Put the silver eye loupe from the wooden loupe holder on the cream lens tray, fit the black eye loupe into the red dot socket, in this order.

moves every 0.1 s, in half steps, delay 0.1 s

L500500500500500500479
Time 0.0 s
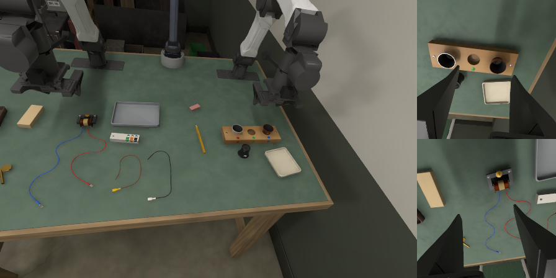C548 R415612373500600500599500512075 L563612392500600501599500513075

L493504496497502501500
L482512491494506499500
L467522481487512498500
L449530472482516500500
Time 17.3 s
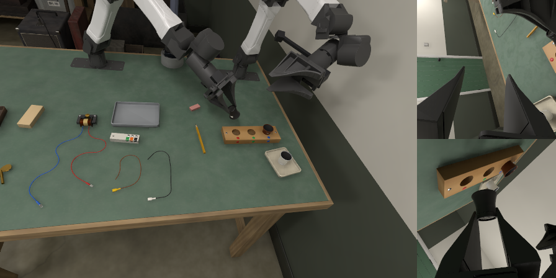C548 R537619385577548457563453562027 L552583377430543443526590536061

R536458469526524439500
R526454470524520438500
R518452473525516436500
R510448476526512435500
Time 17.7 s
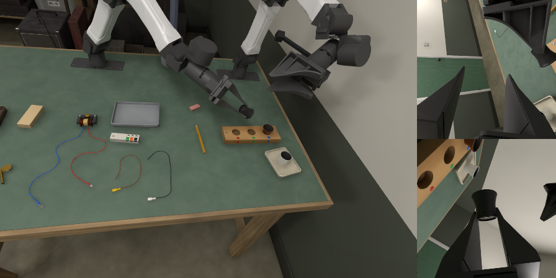C548 R544611379583523450547423542027 L552583377430543443526590536061

R501444480526508435500
R490440484526504435500
R481438488526502435500
R474442494524498438500
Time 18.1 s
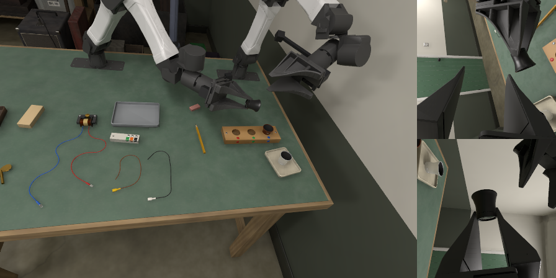C548 R545601375584497446512404525027 L552583377430543443526590536061

R470446498519496443500
R471458499514494453500
R475468501511496465500
R484482501507496481500
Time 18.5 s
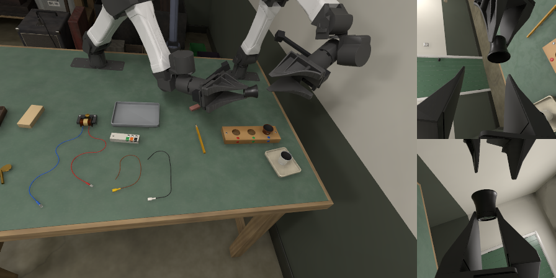C548 R540591374580474445476404511027 L552583377430543443526590536061

hold
hold
R500498500499500497500
hold
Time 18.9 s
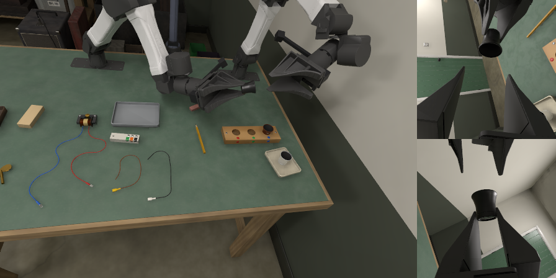C548 R538589375578469446468405508027 L552583377430543443526590536061

hold
L487506498502502501492
L472512497
L464516496
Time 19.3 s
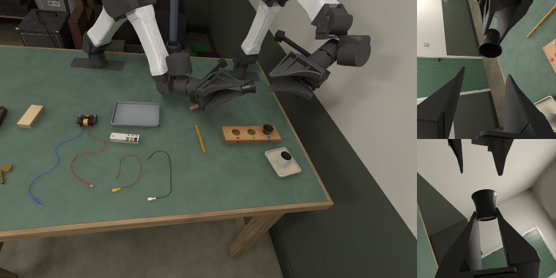C548 R538589375578469446468406508027 L552583377429543444526590536054

L461516494
L462516492
L463516493500500500493
L473512496
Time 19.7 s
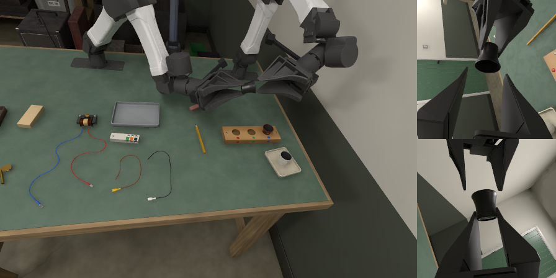C548 R538589375578469446468406508027 L545587376429543445526589537053

L483508498
L492504498
L496502498
hold
